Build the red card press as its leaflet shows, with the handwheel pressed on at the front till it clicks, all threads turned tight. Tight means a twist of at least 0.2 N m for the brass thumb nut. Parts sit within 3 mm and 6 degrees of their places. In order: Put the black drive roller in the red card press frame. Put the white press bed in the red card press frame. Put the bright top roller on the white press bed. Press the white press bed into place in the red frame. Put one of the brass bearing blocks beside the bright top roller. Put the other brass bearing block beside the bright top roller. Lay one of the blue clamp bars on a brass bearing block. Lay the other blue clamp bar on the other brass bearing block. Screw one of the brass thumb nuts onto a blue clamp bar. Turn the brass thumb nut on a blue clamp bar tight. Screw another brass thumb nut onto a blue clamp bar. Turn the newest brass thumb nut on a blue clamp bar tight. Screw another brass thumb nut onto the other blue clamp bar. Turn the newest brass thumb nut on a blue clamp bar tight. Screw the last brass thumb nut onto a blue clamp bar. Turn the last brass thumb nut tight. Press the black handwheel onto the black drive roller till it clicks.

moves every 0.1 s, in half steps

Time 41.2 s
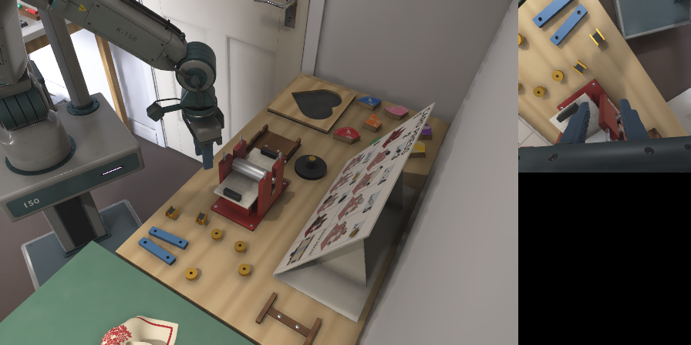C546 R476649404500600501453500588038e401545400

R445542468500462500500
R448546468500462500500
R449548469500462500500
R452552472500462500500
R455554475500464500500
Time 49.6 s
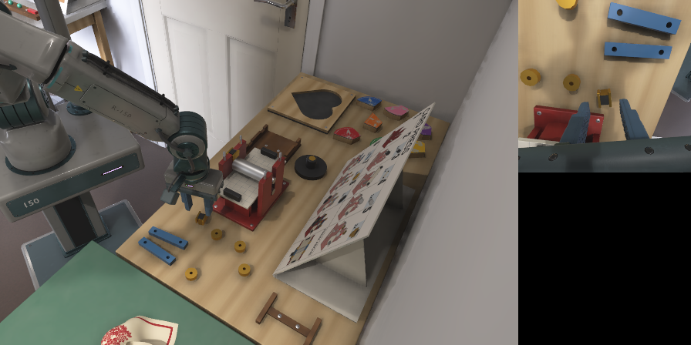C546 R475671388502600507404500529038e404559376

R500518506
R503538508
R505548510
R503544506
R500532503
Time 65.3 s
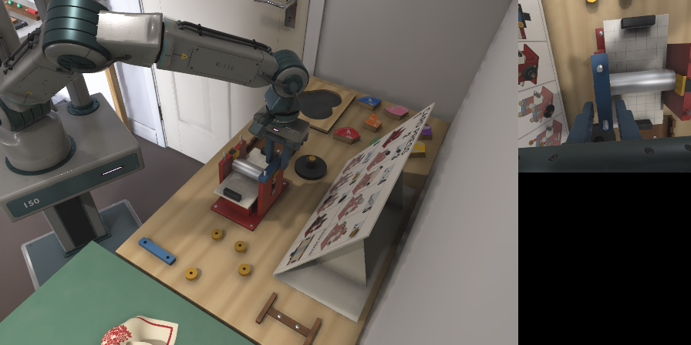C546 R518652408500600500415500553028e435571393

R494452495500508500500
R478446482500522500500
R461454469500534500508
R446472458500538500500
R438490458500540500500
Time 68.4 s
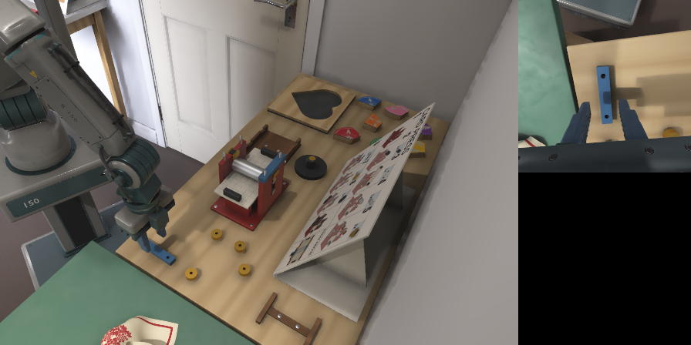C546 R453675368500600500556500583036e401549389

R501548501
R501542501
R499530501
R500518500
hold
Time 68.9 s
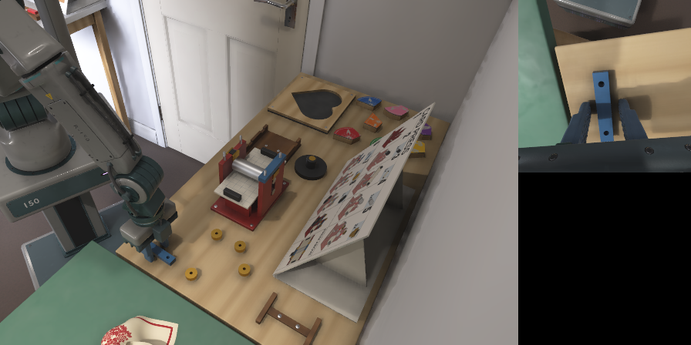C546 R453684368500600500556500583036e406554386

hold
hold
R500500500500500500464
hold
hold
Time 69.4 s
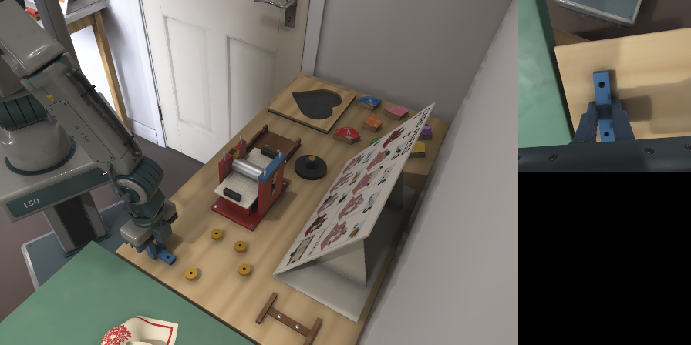C546 R453684368500600500556500583017e406554386

hold
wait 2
R504478498500492500500
R508458500501482499500
R519444506501472499500
R527442515500466500500
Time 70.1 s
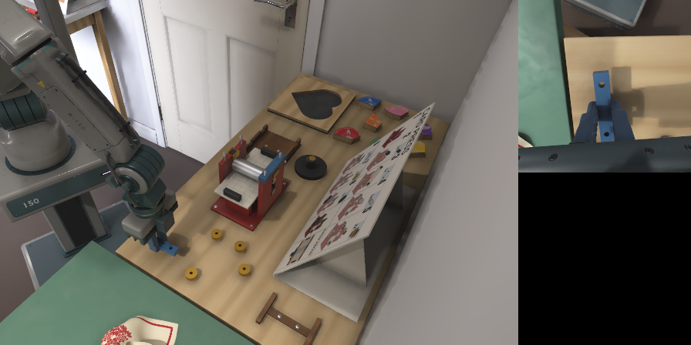C546 R456676369501600500544500590017e402551387

R535444521501462501500
R535446527501460501500
R538450530500460500500
R539452534500462500500
R539454537500462500500
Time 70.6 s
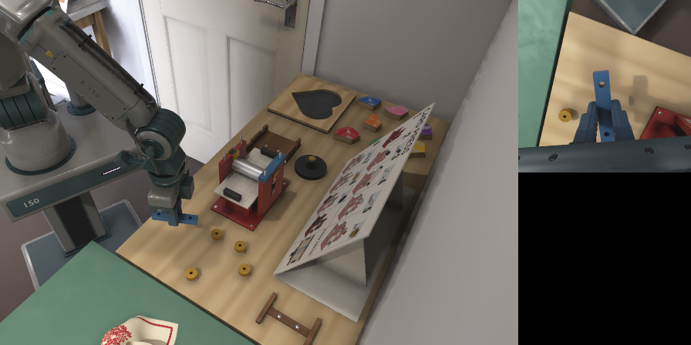C546 R465663377500600500510500599017e400548392

R538456538500460500500e497496506
R540458540501460499500e500498503
R540460540501462499500
R541462541500462500500
R541462544500460500500
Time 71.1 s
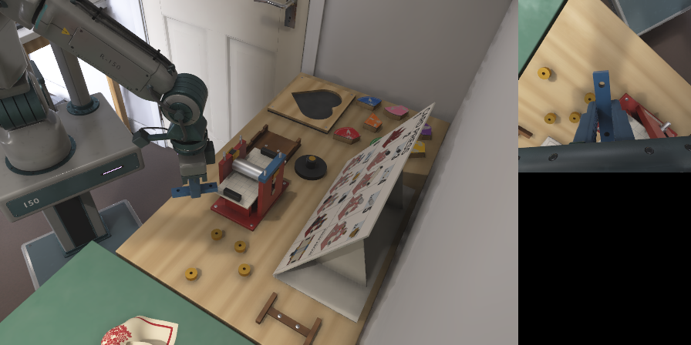C546 R475652388500600500475500597017e401547394

R541464544500460500500
R541466544500460500500
R541470547500462500500
R541472550500462500500
R540474551500460500500
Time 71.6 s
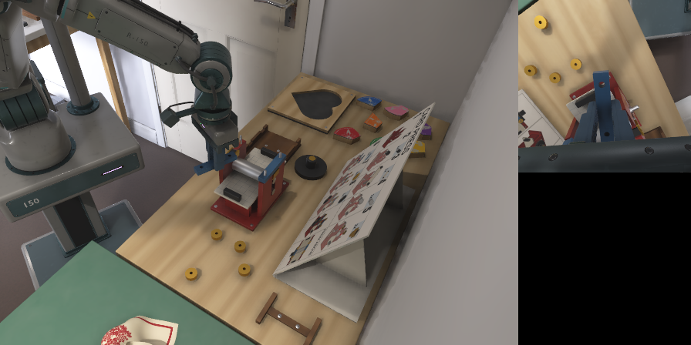C546 R486644400500600500442500582017e405548395

R539478552501460499500
R540486554503462500500
R539492555500462500500
R530506556500462500500
R521516547500468500500
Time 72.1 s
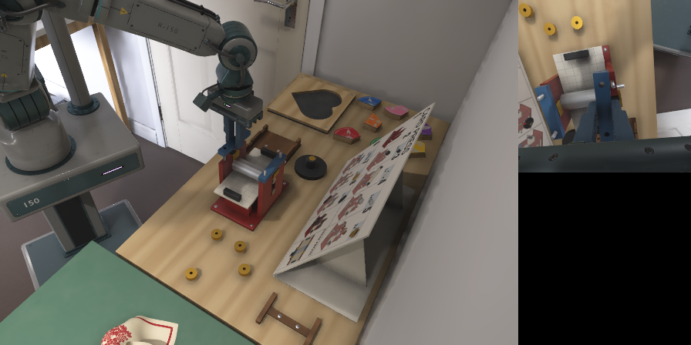C546 R495642414500600500418500557017e414552396

R511514527500482500500
R505504510
R499500501501498499500
hold
R500500500500500500500
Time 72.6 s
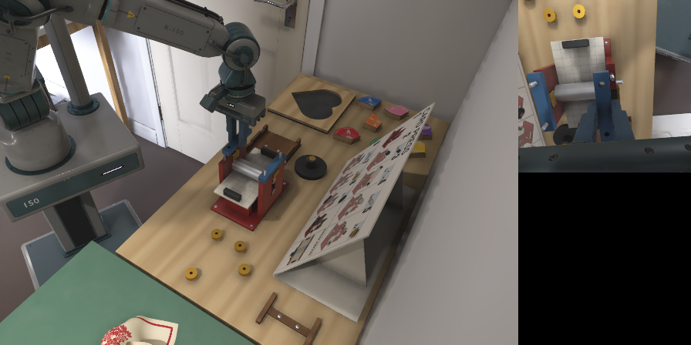C546 R496643417500600500415500553017e416554396

hold
R499500501
R489504506
R479506511
R483506509
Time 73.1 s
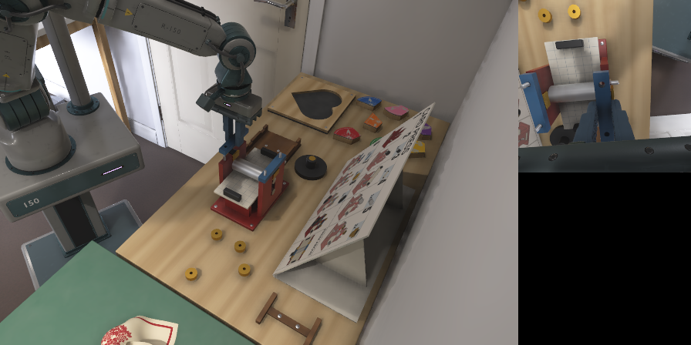C546 R493644418500600500415500553017e415553397

R492508503
R500510500
R500512500
R500514500
R500516500
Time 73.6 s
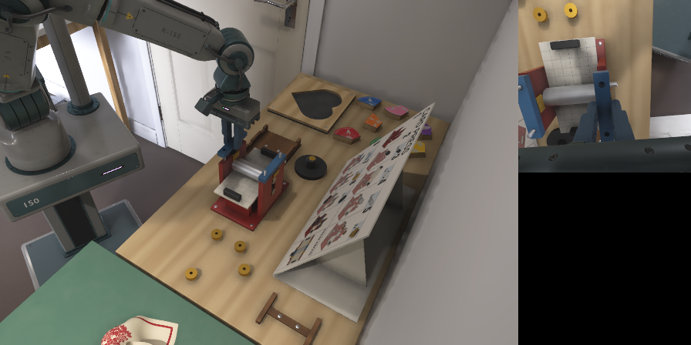C546 R493647418500600500415500553017e415553396

R500514500
R500510500
Re503506491
R499504501
R497504500
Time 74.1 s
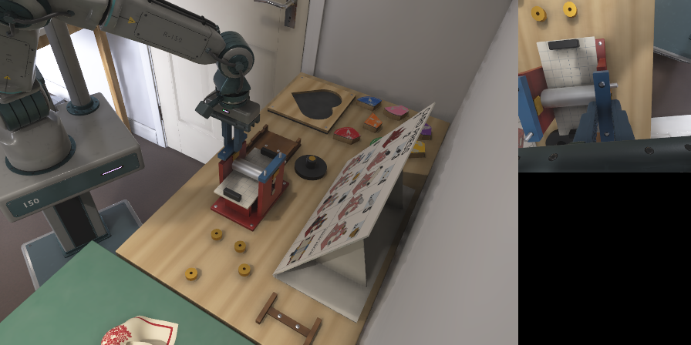C546 R493649418500600500415500553017e416554395

hold
R499510499
R500512500
R500512500
R500510500
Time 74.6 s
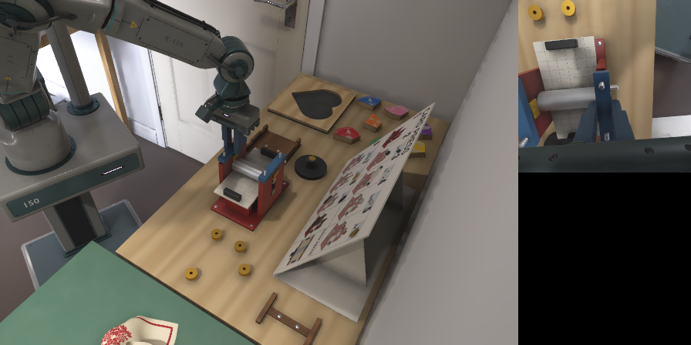C546 R493651418500600500415500553017e417555395

R500506500
hold
hold
R500502500500500500511
hold
hold
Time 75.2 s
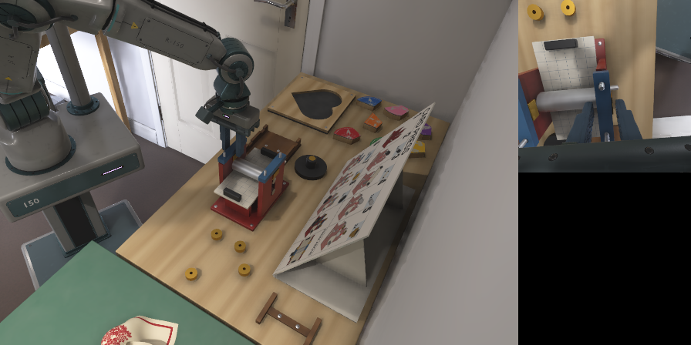C546 R493652418500600500415500553028e417555395

hold
R499488499
R500466497
R505450477500494500500
R512448446500484500500
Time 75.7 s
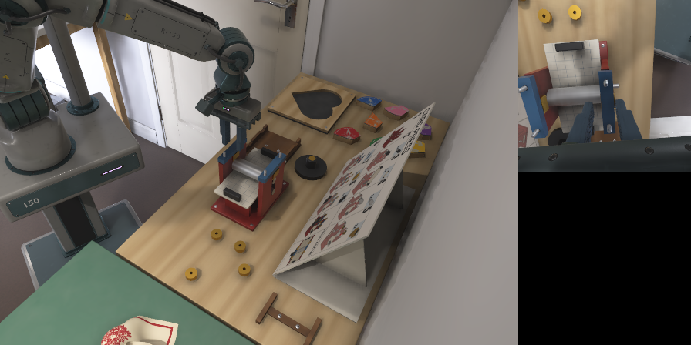C546 R493645415500600500413500550028e415553395

R513472416501476501512
R507504405501470501500
R501534405500468500500
R498552408500466500500
R500564415500466500500
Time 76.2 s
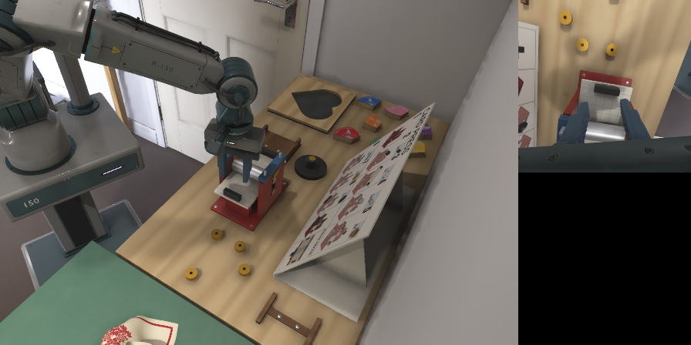C546 R495650392500600500403500525040e414559383

R502570419500466500500
R505574425500466500500
R509578429500468500500
R511576439500470500500e515560451
R511564453499476499500
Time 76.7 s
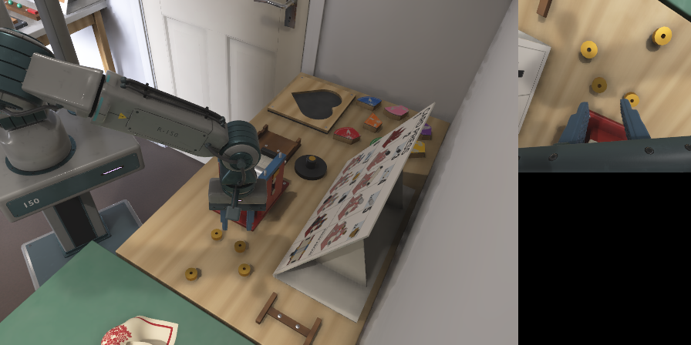C546 R497669374499600501400499496040e417573370

R509544470499484499500
R504520487
hold
hold
R500500500
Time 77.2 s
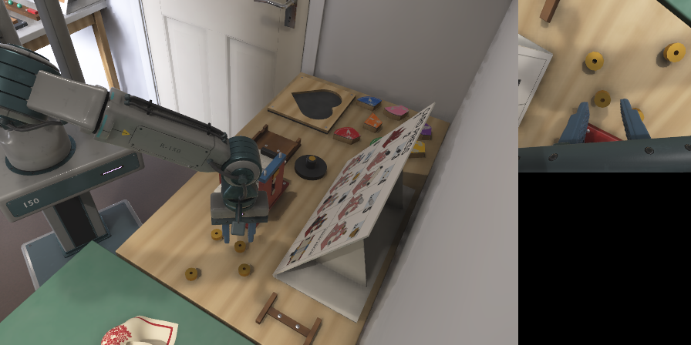C546 R498673371500600500400500491040e419578367

R501506501500492500500
R503518506500476500500
R503532506501470499500
R502544504500478500500
R500542503500490500500
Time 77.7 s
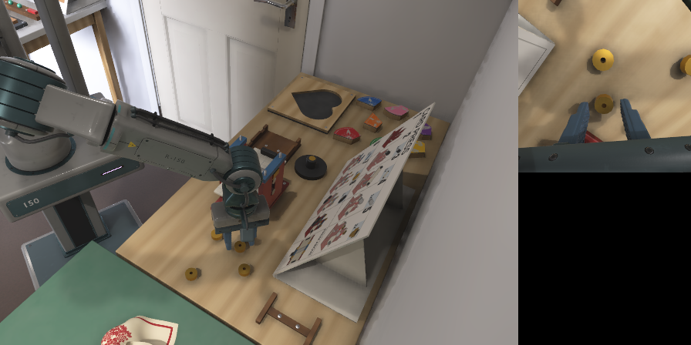C546 R499680372500600500403500475040e420581365

R501530501
R500516500
hold
hold
hold
R500498500500500500460
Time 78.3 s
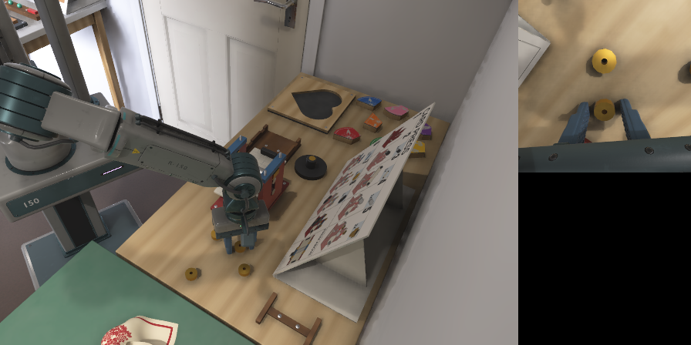C546 R499683372500600500403500474040e422583365

hold
hold
R500500500
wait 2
R500476500500490500500
R500450503500478500500
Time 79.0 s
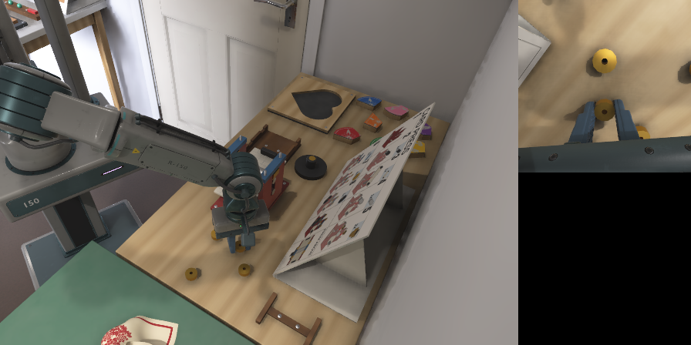C546 R499682372500600500404500472024e421583365

R502422507500460500500
R505406515501442501500e476476502
R509398525501434501500
R514402535501432501500
R523406546500432500500
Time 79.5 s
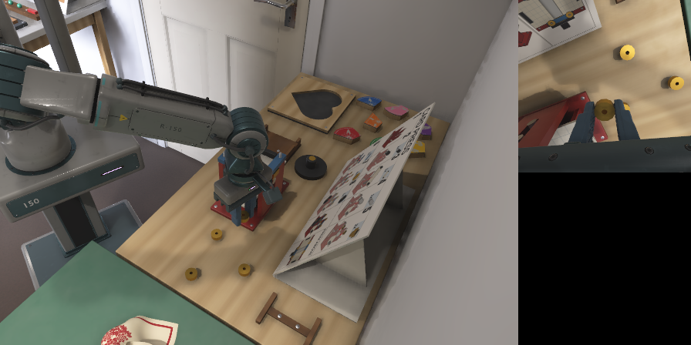C546 R501659377500600500429500430024e417576367

R527414556501432499500
R532424565503432500500
R533436570501434501500
R529462566500444500500
R522486553500458500500
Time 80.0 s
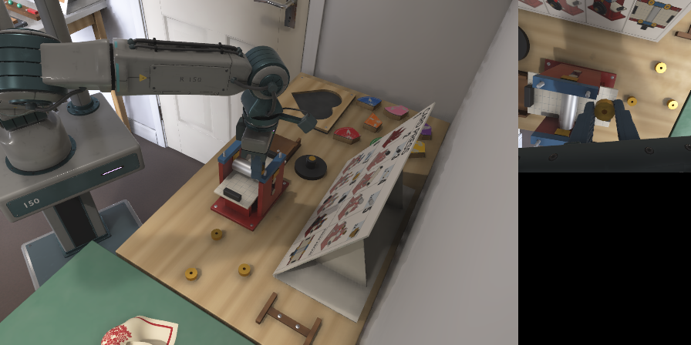C546 R508641393500600500479500402024e422574373

R511500529500478500500e519512504
hold
hold
hold
R507506498
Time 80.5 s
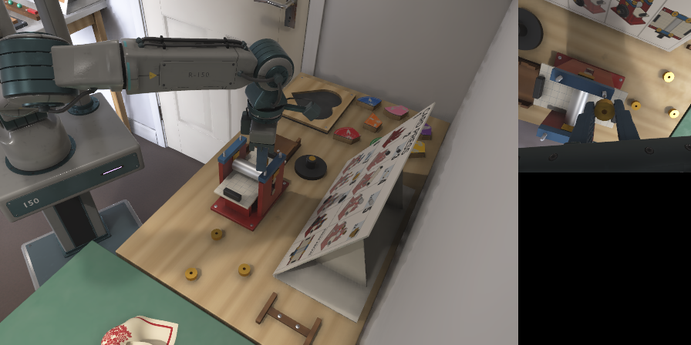C546 R509641397500600500489500401024e425576374

R511512497
R511518497
R504520498
R500518500
R500514500
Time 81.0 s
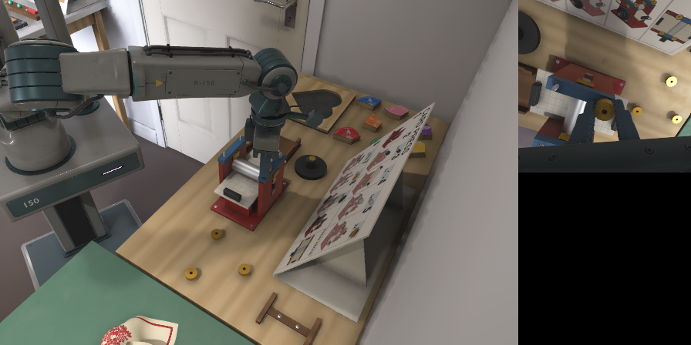C546 R511645396500600500489500401024e427578374

R500510500
R500510500
hold
hold
hold
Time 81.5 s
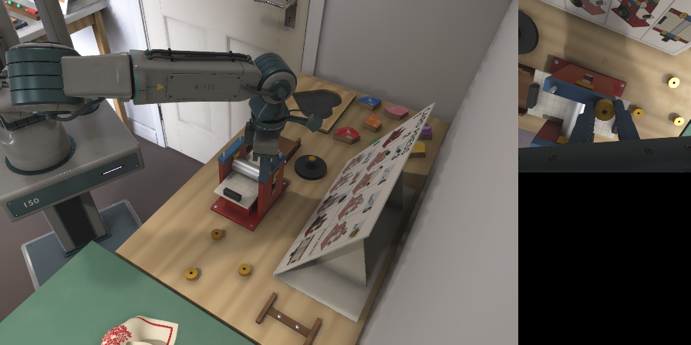C546 R511647397500600500489500401024e427579373

R500500500500544500500
R500500500499590499500
R500500500497612500500
R500500500497614500500e499476524
R499500499497614500500
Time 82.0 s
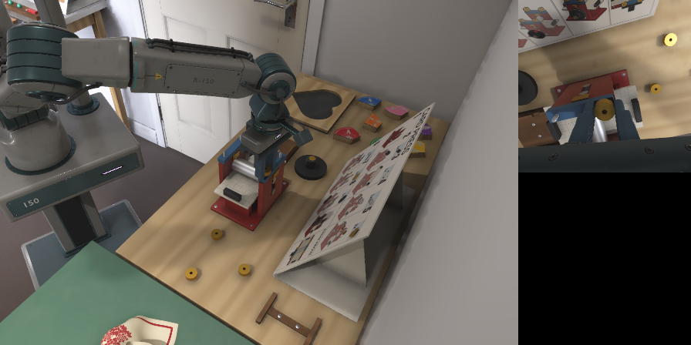C546 R511647397500600501427501432024e426574378

R499500499497614500500
R499500499497614500500
R499500499497614500500
R499500499497614500500
R499500499499614501500
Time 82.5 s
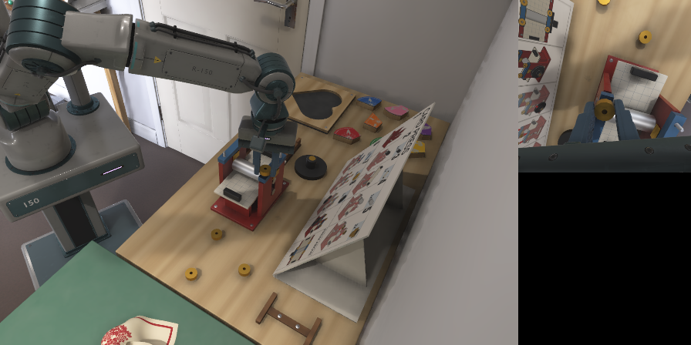C546 R511647397501600500404501527024e427567386

R499500499499614501500e504486528
R499498499497614500500
R499498499499614501500
R499498499499614501500
R499498499497614500500
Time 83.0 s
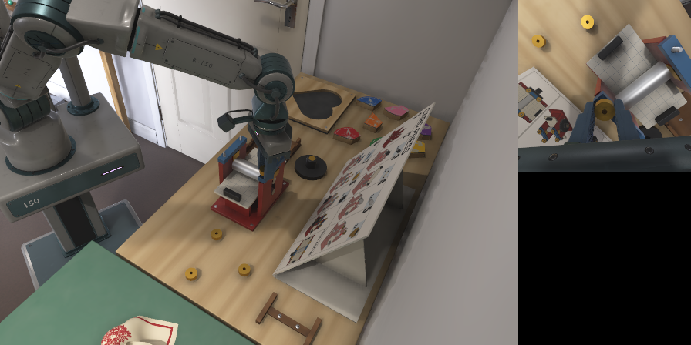C546 R512648397500600500472500596024e428563393

R499498499497614500500
R499498499497614500500
R499498499497614500500e504492525
R499498499497614500500
R499498499497614500500
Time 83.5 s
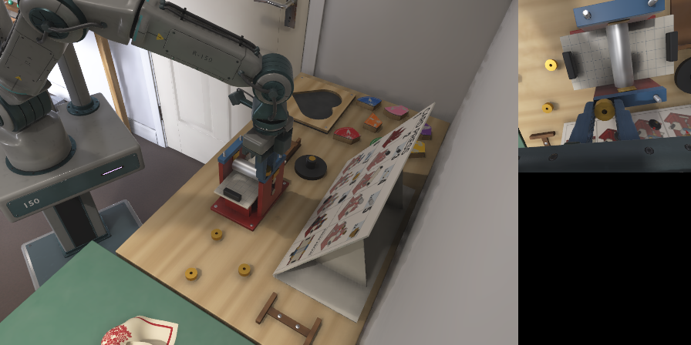C546 R512648397500600500568500574024e429561401

R499498499497614500500
R499498499497614500500
R499498499497616500500
R499498499497616500500
R499498499497614500500
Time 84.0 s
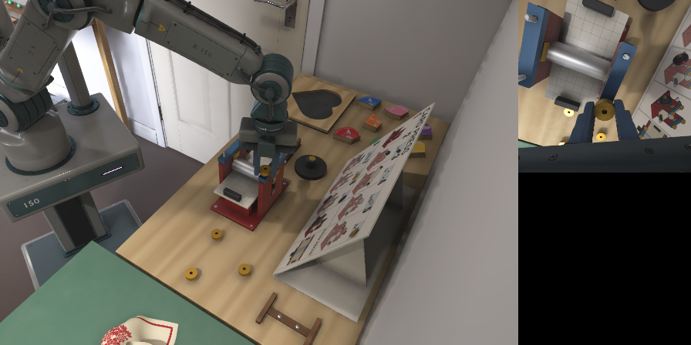C546 R511648397500600500598500480024e430559409

R499498499497614500500
R499498499497614500500
R499496499499614499500
R499496499499614499500e503498520
R499496499496610499500
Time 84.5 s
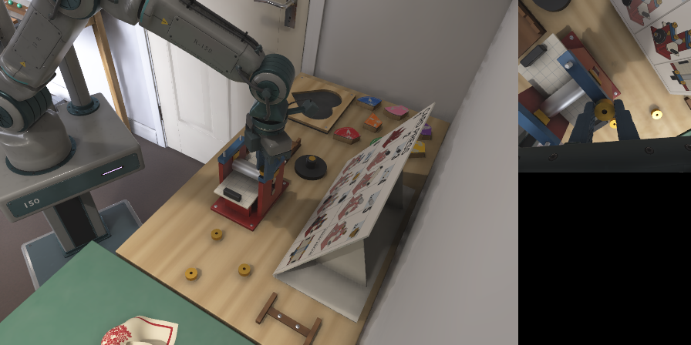C546 R511648397500600501534501406024e431558415

R500496497497586500500
R500496497497560500500
R499498499497548500500e510502534
R499498499497546500500e521508569
R499496499497542500500e529518592
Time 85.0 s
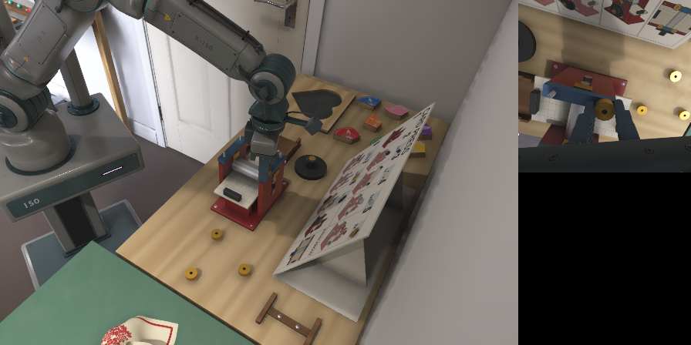C546 R511648397500600501476501403024e434559424

R499494499497526500500e522516570
R500494497497510500500
hold
hold
R500494497499500499510
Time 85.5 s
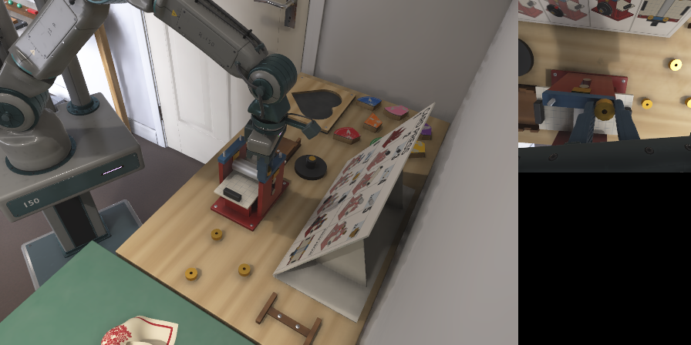C546 R511648397500600501464500407024e437561433

hold
R499496499
hold
R499502501500480500500
R500502500501436501500
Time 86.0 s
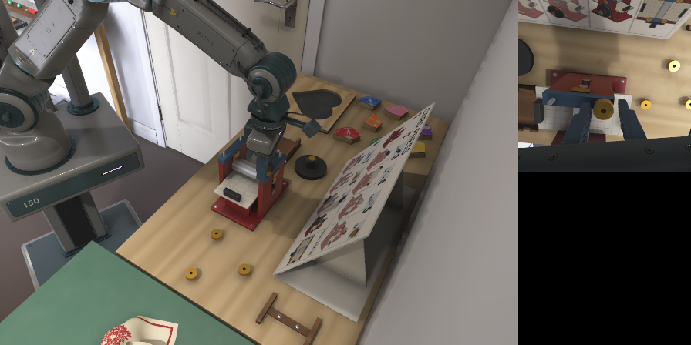C546 R511647397500600500469500405034e436561432

R499500499501402501500
R501500499501388501500
R500500500500386500500
R500500500501386499500
R500500500501386501500
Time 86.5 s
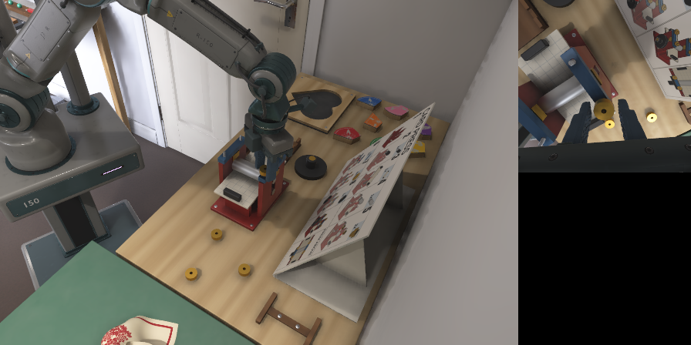C546 R511648397500600500559500420034e434559426

R500500500501386501500
R501500501501386501500
R500500500503386500500
R500500500503386500500
R500500500501386501500
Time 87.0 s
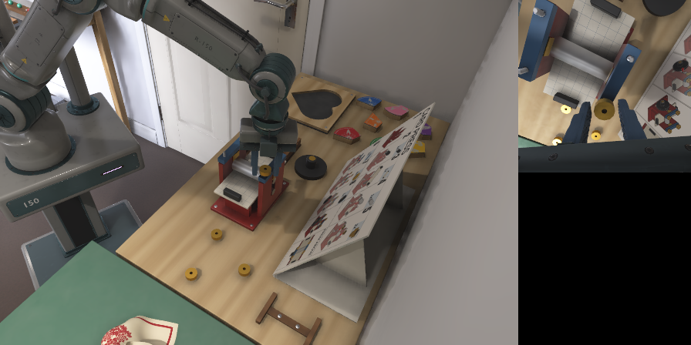C546 R512648397500600500600500509034e432558418

R500500500500386500500
R500500500500386500500
R500500500501386501500
R499500501501386501500
R499500501503388500500
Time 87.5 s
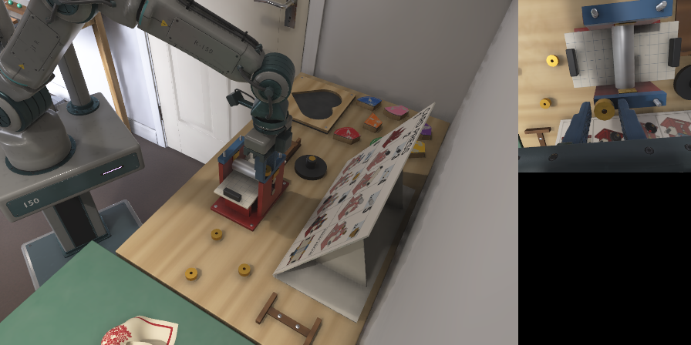C546 R512648397500600500544500590034e431559411

R497500500503388500500
R499500499501386501500
R500500500500386500500
R500500500500386500500
R497500500501386501500
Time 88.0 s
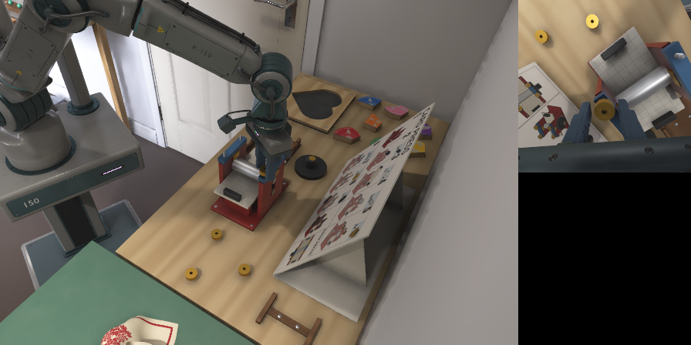C546 R511647397500600500447500585034e429559404

R499502499501386501500
R500500500503386500500
R500500500501386499500
R500500500500386500500
R499500499500386500500
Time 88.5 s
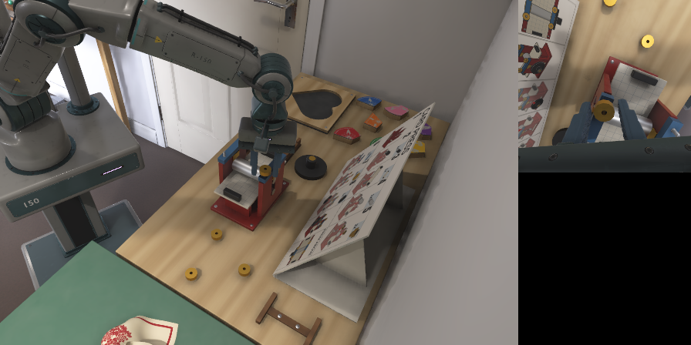C546 R511648397500600500400500499034e428562397

R499500499501386501500
R499500499501386501500
R500500500503386500500
R500500500503386500500
R500502500501386499500
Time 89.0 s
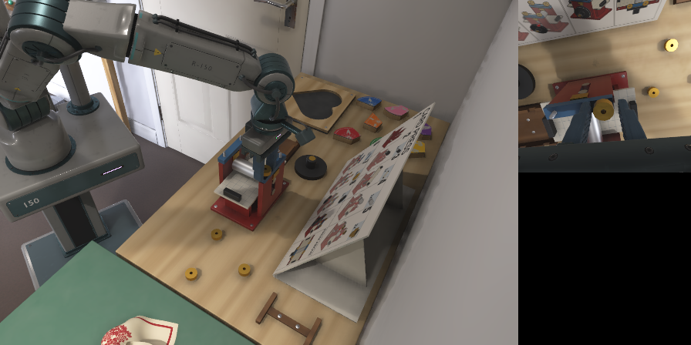C546 R511647397500600500449500414034e427566388

R501500499500408500500
R500500500500450500500
hold
hold
R500500500500500500500
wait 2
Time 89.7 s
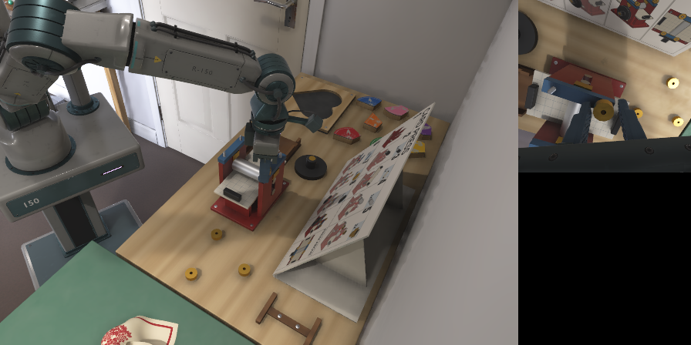C546 R511648396500600500489500401034e427568385

R499500501500500500466
hold
hold
hold
R499500499500522500500
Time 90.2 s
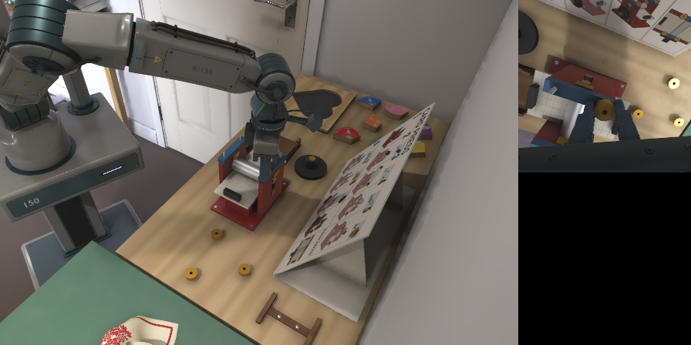C546 R511648397500600500488500401025e427567385

R499500499500564500500
R499500499500598500500
R499500499499612501500
R499500499497614500500
R499500499497616500500
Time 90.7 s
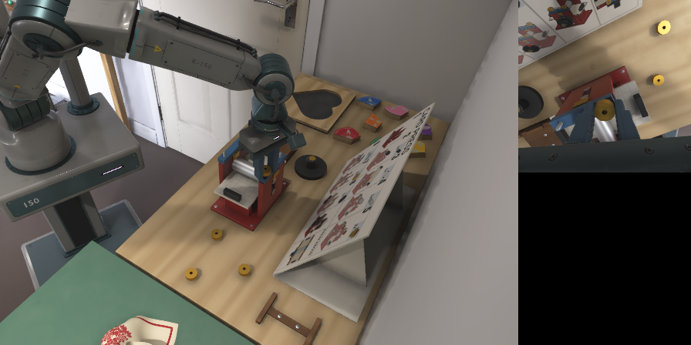C546 R511648397500600501416501446025e427564392

R499500499497614500500
R499498499499614501500
R499498499499614501500
R499498499499614501500
R499498499499614501500
